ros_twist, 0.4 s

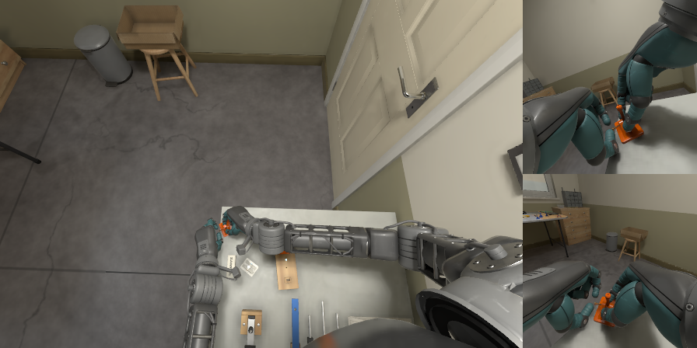R 376 11 23, 5 50 -86, 99 -10 0, 4, tips 16 34 124, 16 62 124, 6 44 69, -10 41 61. L 384 44 8, 29 -30 -91, -94 10 -33, 2, tips 18 -34 106, 18 -60 108, 7 -43 74, -10 -40 66. Base. Camera 208 -28 844, 31 -18 -93, -50 -87 0

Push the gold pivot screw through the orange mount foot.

right_twist: {linear: {x: 0.000, y: 0.000, z: 0.000}, angular: {x: 0.00, y: 0.00, z: 0.00}}
right_gripper: {position: 0.000}
right_thumb: {thumb_x: 0.000, thumb_y: 0.000, thumb_z: 0.000}
right_index: {index_x: 0.000, index_y: 0.000, index_z: 0.000}
right_middle: {middle_x: 0.000, middle_y: 0.000, middle_z: 0.000}
right_ring: {ring_x: 0.000, ring_y: 0.000, ring_z: 0.000}
left_twist: {linear: {x: 0.000, y: 0.018, z: -0.007}, angular: {x: 0.01, y: 0.20, z: 0.05}}
left_gripper: {position: 0.002}
left_thumb: {thumb_x: 0.000, thumb_y: 0.000, thumb_z: 0.000}
left_index: {index_x: 0.000, index_y: 0.000, index_z: 0.000}
left_middle: {middle_x: 0.000, middle_y: 0.000, middle_z: 0.000}
left_ring: {ring_x: 0.000, ring_y: 0.000, ring_z: 0.000}
cmd_vel: {linear: {x: 0.000, y: 0.000}, angular: {z: 0.000}}
